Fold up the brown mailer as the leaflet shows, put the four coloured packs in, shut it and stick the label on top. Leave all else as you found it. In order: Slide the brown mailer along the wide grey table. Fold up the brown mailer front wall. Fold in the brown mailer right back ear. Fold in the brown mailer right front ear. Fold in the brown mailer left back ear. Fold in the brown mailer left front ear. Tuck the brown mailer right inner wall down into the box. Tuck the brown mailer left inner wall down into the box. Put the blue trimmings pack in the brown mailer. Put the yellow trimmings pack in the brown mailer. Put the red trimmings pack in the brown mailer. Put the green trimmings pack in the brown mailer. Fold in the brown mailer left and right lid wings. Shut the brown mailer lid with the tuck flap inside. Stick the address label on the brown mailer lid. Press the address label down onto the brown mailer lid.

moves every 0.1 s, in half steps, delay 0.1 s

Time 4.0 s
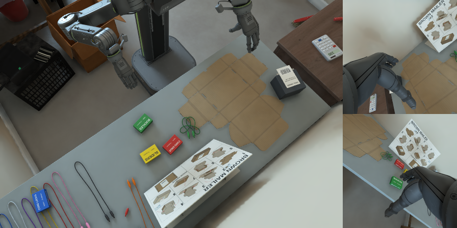C571 R458743381500600500560500420081t513490603i518589604m503590605r489590602l476588586e390731441 L571695394500600500440500580081t512521598i518402600m503403601r489404599l476410584e571658488

Lt500508493i500490491m500491493l499489489
Lm500494495r500493494
Lt500502498i500498497m500496497r500495496
Lt501501499
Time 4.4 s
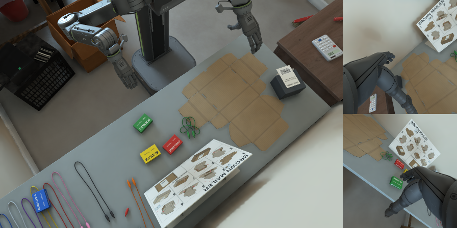C571 R458743381500600500560500420081t513490603i518589604m503590605r489590602l476588586e390731441 L571695394500600500440500580081t512531590i518390590m503390592r489391590l475399575e571658488

L496502501498500504500l499497497
L479512496497500515500
L454528488495500535500l499497496
L422542480493498562500l499497497e523526481
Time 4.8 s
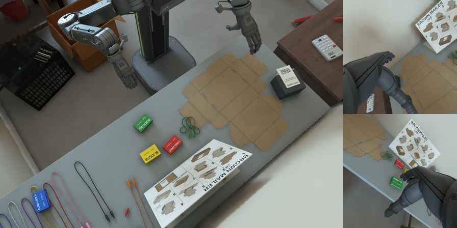C571 R458743381500600500560500420081t513490603i518589604m503590605r489590602l476588586e390731441 L567697393492600499440496580081t513531589i518390590m503389591r489389588l475397572e573659487

L391548473492494589500e534538475
L362542470493488616500e543550470
L345520471499478642500e553566467
L345488471509464665500e560580467
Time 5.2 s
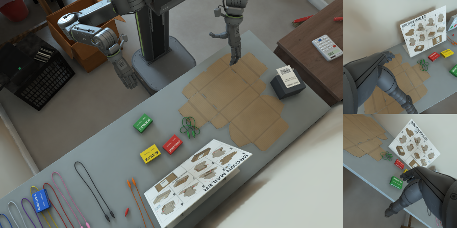C571 R458743381500600500560500420081t513490603i518589604m503590605r489590602l476588586e390731441 L548703388446584494445471579081t513531589i518390590m503389591r489389588l474395570e577663484

L368450467525450688500e568596466
L416420460543440704500e570610469
L480408449566432719500e571624474
L554422436589428726500e569634483
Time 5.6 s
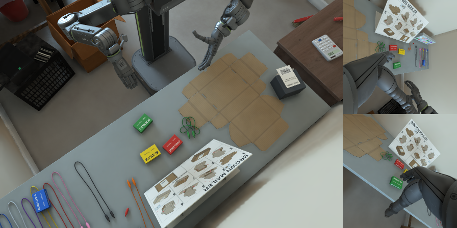C571 R458743381500600500560500420081t513490603i518589604m503590605r489590602l476588586e390731441 L525692380403496474487420559081t513531589i518390590m503389591r489389588l474395569e587677478

L620462426610428732500e565644491
L667526427627434734500
L684600442639442733500
L676666466645452728500
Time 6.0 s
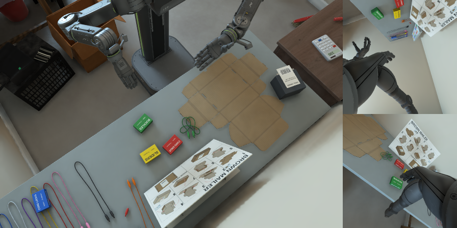C571 R458743381500600500560500420081t513490603i518589604m503590605r489590602l476588586e390731441 L551688365496449414587455522081t513531589i518390590m503389591r489389588l474395569e600706477

L651716502648458719500e536650538
L637742539644452692500e532634549
L635744571636446650500e531606557
L632724597624444606500e529578561
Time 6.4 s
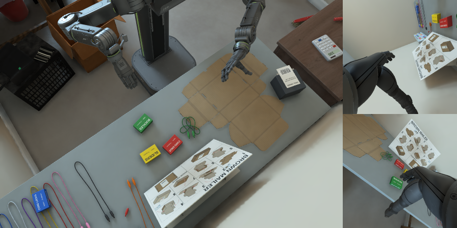C571 R458743381500600500560500420081t513490603i518589604m503590605r489590602l476588586e390731441 L575724366529538412584535542081t513531589i518390590m503389591r489389588l474395569e605724482

L618694615611448577500e528554560
L598662624599454559500e523540554
L575630625587460548500e519528546
L553600614574466538500e514524540
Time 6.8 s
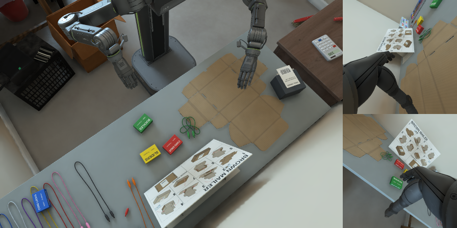C571 R458743381500600500560500420081t513490603i518589604m503590605r489590602l476588586e390731441 L593758387515591462548527584081t513531589i518390590m503389591r489389588l474395569e610736493

L538572595558474530500e509520531
L525548572543482522500
L516528546526490513500
L509514524514494504500
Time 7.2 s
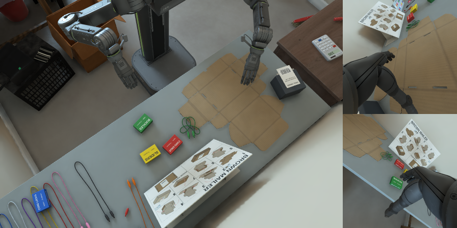C571 R458743381500600500560500420081t513490603i518589604m503590605r489590602l476588586e390731441 L599771403501600495532505595081t513531589i518390590m503389591r489389588l474395569e612740499

L503504510
hold
hold
hold
hold
